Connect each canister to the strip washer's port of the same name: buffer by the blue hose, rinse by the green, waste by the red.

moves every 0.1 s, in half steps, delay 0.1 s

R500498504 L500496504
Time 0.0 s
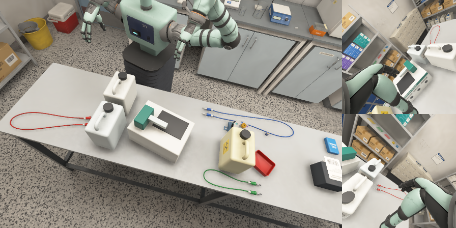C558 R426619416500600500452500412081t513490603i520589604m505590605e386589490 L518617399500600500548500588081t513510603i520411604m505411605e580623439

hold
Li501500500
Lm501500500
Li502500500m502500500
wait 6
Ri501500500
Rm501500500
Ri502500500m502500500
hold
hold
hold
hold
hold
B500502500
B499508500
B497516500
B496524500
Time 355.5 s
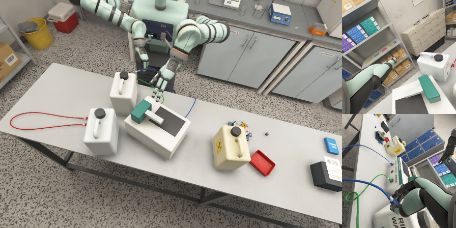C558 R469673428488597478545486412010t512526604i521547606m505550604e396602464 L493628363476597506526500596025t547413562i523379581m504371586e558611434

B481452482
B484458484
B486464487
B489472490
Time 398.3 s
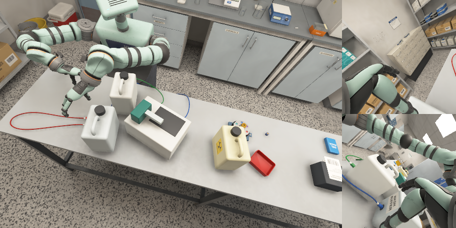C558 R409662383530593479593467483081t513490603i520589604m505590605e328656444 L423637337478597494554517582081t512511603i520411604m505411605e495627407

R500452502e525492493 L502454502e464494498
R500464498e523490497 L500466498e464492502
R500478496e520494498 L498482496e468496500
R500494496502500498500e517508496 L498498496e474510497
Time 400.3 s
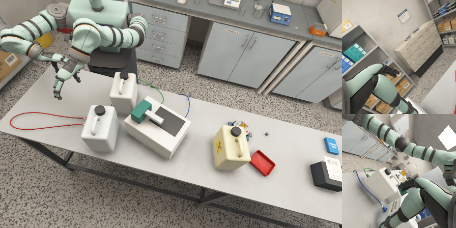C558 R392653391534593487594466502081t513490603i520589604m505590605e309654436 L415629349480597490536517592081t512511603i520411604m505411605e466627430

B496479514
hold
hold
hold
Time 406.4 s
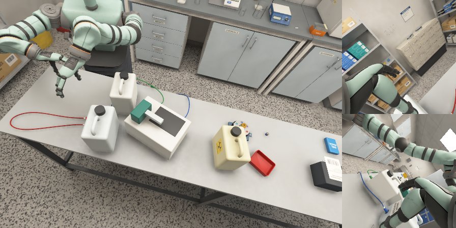C558 R392653392534593489594467507081t513490603i520589604m505590605e303654433 L417629352480597489531517594081t512511603i520411604m505411605e460626436

B488472550
B488472549
B490477538
B494487521
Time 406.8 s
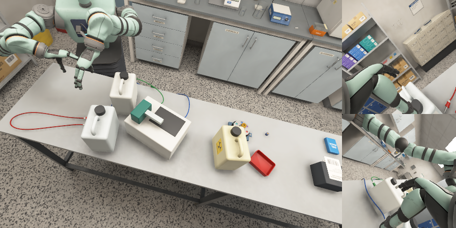C558 R397653399536593493592466521081t513490603i520589604m505590605e305654425 L428628363482597486517517597081t512511603i520411604m505411605e460626450

hold
hold
hold
hold
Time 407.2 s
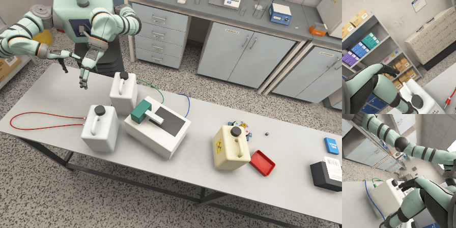C558 R399653399536593494591466522081t513490603i520589604m505590605e306654423 L431629363482597486515517597081t512511603i520411604m505411605e459627454

hold
hold
hold
hold
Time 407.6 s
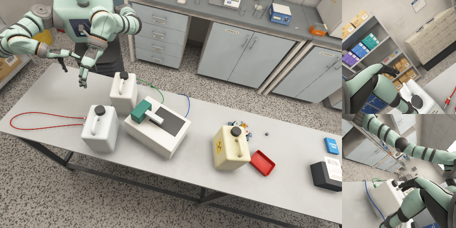C558 R398653399536593494591466522081t513490603i520589604m505590605e305654424 L429628364482597486515517597081t512511603i520411604m505411605e460626454

hold
hold
hold
hold
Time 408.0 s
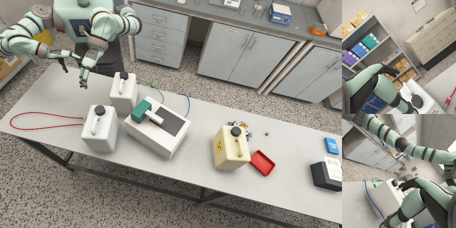C558 R398653399536593494591466522081t513490603i520589604m505590605e305654424 L430629363482597486515517597081t512511603i520411604m505411605e459626454

hold
hold
R503506494502508500500t500505501i500496501m500498500 L509502513503494494500t500494501i500504501m500502500
R504512484506518501500t500512501i500489501m500493500 L518506522506488487500t500488501i500510501m500508500
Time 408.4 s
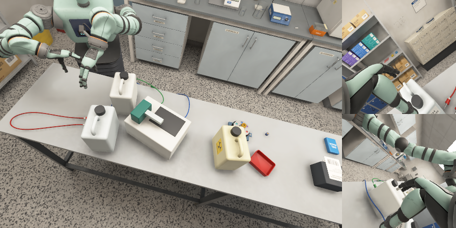C558 R398653399536593494592466522081t513490603i520589604m505590605e305654424 L430629364483598486514516598081t512511603i520411604m505411605e460626454

R505518476510528503500t500516501i500485501m500488500 L525510529508484481500t500484501i500515501m500513500
R505524472510532503500t500514500i500487500m500488500 L530512534511480477500t500487500i500512500m500513500
R505526470510534501500t500513500i500488500m500488500 L532512536513478475500t500488500i500511500m500512500
R505526470512536501500t500514500i500488500m500488500 L532514534513478473500t500487500i500511500m500512500
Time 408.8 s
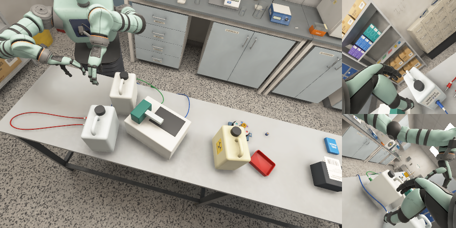C558 R399659393533594494594467499057t513506604i520573605m505577605e304655424 L437632370500600491503509600057t513494604i520426605m505424605e464626456

R504526468512536501500t500507500i500488500m500488500 L529514531511480475500t500491500i500512500m500512500
R504526468510536503500t500505500i500495500m500488500 L527510529510482479500t500495500i500505500m500511500
R506526468510536503500t500503500i500496500m500495500 L520506522508486485500t500497500i500505500m500505500
R505524470512534501500m500495500 L510504515505492491500t500497500m500504500
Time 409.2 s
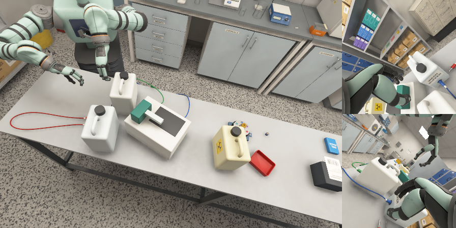C558 R400665385529595494591470470034t513516604i520562605m505563605e304654424 L444635376518598501489501599034t513485604i520437606m505438605e466624458

R505526470512534501500t499500500i500499500m500499500 L505500509t500497500
R506528468510536503500t500505499i499496499m500495499 Lt501495499i500504499m500504499
R506526468510536503500t500501500i500499500m500499500 Lt500499500i500501500m500501500
R506524468512536503500t501507499i500496499m500496499 Lm500499500
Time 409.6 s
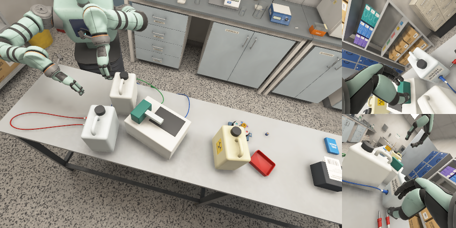C558 R401672378526596495579475444027t513519604i520559605m505559605e306654423 L445635377520598503487500599027t513481604i520441605m505442605e467623458

R506524468512536501500t500500501i500501500m500501500
R508526469510534501500
R506526468510534503500
R505526470510536503500t500499500
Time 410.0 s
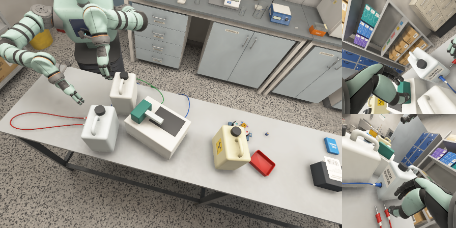C558 R403678370524597498562483423026t513520605i520559605m505559605e312653422 L445635377520598503487500599029t513481604i520441606m505440605e466623458

R505526470510536503500
R506524468512536501500
R504526468512536501500
R503526470510534503500
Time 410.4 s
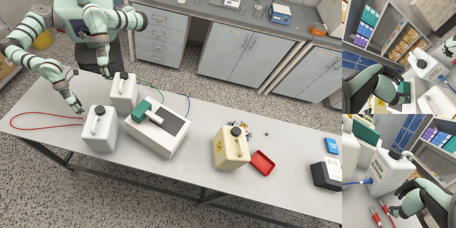C558 R404685362522598501538492408027t513519605i520559605m505560605e320653421 L445635377520598503487500599029t513481604i520441606m505440605e466623458

R505530472510530503500
R505536476508526503500
R502544486504518500500
R501546494502510500500
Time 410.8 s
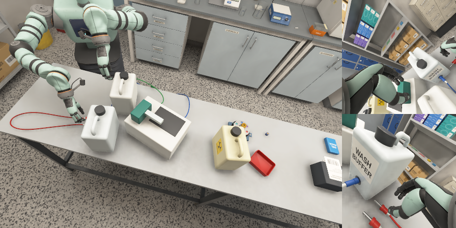C558 R405693356520598503517499401027t513519605i520559605m505560605e330654421 L445636377520598503487500599029t513481604i520441606m505440605e467623458

R498538500
R500522504500502500500
R500510504
hold
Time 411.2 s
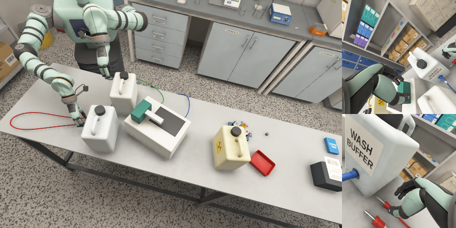C558 R405701355520598503514501401027t513519605i520559605m505560605e332658421 L445635377520598503487500599029t513481604i520441606m505440605e467623458

hold
hold
R496508504t500503499i500501500
R496520504498500500500t500509498i500498500m500497499
R496524504t500502500i500501500m501500500
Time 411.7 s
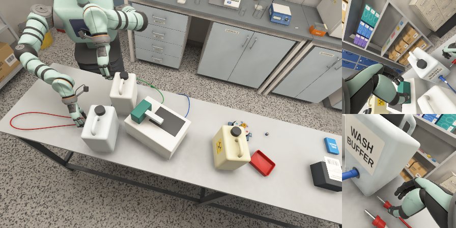C558 R405702355520598503514500401027t513520604i520559605m505560605e331659421 L445635377520598503487500599029t513481604i520441606m505440605e467623458

R498524504t500507499i500497500m500497500
R498522504t500496501i500499501m500499501
R500518502t500503500i500498500m500498500
R500514502t500495501i501500500m500500501
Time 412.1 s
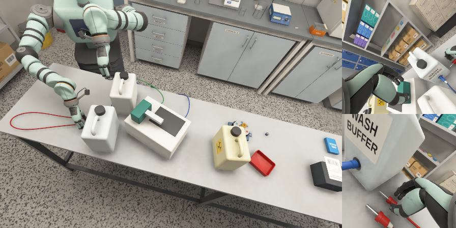C558 R404708355520598503514500401019t513526604i520558605m505557605e331662422 L445636377520598503487500599029t513481604i520441606m505440605e467623458

R498508504i501500500e506502501
R498504504i500501500m500501500
hold
hold
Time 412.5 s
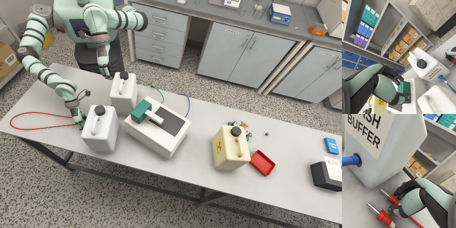C558 R405710355521598502514499401023t513521605i520557605m505557605e331663422 L445635377520598503487500599029t513481604i520441606m505440605e467623458

Rt500504500i500497500m500498501
Rt500506500i500496500m500497501
Ri500496500m500497501
Rt500505500i500495500m500496501
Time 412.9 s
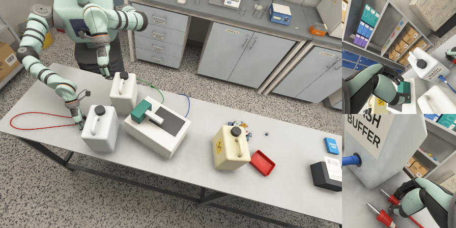C558 R405710355521598502514499401020t513524605i520556605m506557605e331663422 L445636377520598503487500599029t513481604i520441606m505440605e466623458

Rt500505500i500495500m500496500
Rt500505500i500495500m500495500
Rt500500499i500501500m499495500
Rt500499499
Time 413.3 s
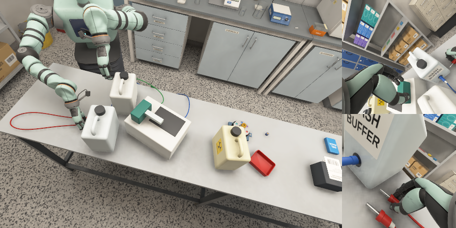C558 R404710355521598502514499401013t513528605i520552606m506554605e331663422 L445636377520598503487500599029t513481604i520441606m505440605e466623458

Rt500503499i499497499m500501500
Rt501511497i499493498m500498499
Rt501518495i499490498m500495498
Rt502521492i498489496m499492497
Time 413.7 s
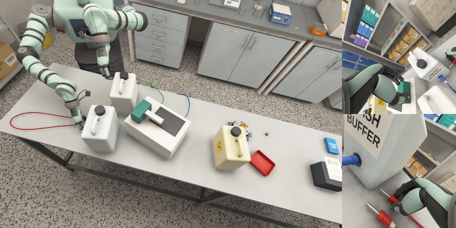C558 R404710355520598502514499401012t513528604i520552605m506553604e331663422 L445635377520598503487500599029t513481604i520441606m505440605e466623458

hold
Rt502519493i498488496
Rt503519493
hold
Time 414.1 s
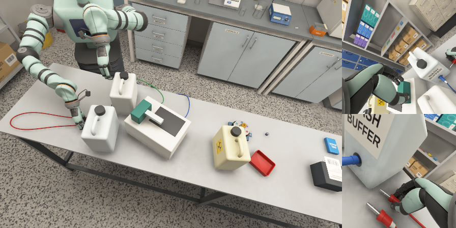C558 R405710355521598502514499401010t512530604i520552606m505552604e331663422 L445635377520598503487500599029t513481604i520441606m505440605e466623458

hold
R498488504500500500500
R498472504
R493456505498500500500t503516494i497490496m500493498
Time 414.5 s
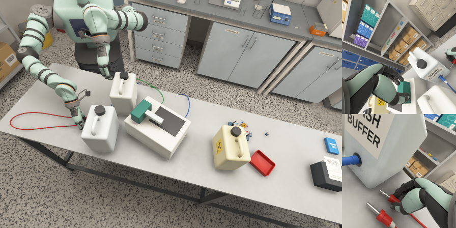C558 R404710355520598502514499401009t512530604i521551606m505552604e331662422 L445636377520598503487500599029t513481604i520441606m505440605e466623458

R487444507t503513495i498492497m500495498
R473432511
R458422515502498500500
R448416518502496500500t502515495i498491497m500494498
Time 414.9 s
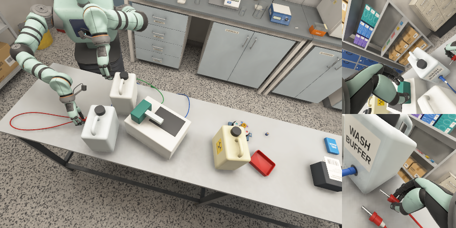C558 R401699356520598501514498401010t513529604i521551606m505552604e326657421 L445635377520598503487500599029t513481604i520441606m505440605e467623458

R439418521500492500500t502517494i498490497e439458505
R433422524500484500500t503519493i498489496m500493497
R428428528502474500500m499492497
R426432528502468500500t503519493
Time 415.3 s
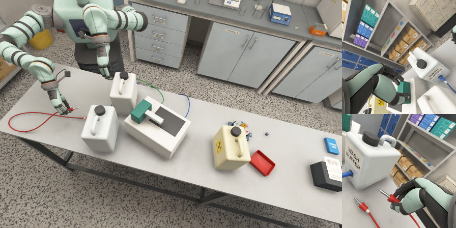C558 R389681360520598502521498402010t512529604i521551606m506552605e312648422 L445636377520598503487500599029t513481604i520441606m505440605e467623458

R426438528500466500500i497489496
R430444528500466500500
R437450525502468500500
R454462517502476500500
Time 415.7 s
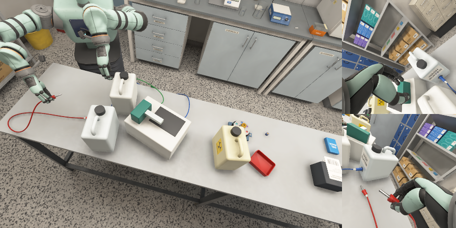C558 R373668366519598507544498410009t512529604i520551606m504552605e296645427 L445635377520598503487500599029t513481604i520441606m505440605e466623458

R473476511502486500500
R489488507t503516494i498490496m501494497
R498494504500498500500t503513496i499491497m501495498
hold
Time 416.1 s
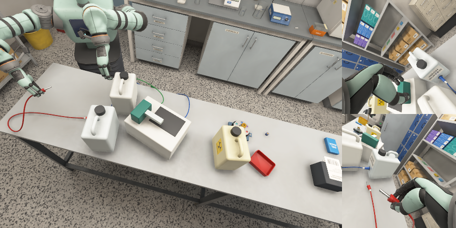C558 R366663369518598510554499416009t512529604i520551606m505552605e291643430 L445635377520598503487500599029t513481604i520441606m505440605e466623458

hold
Rt502514495
L494500503
L472508499
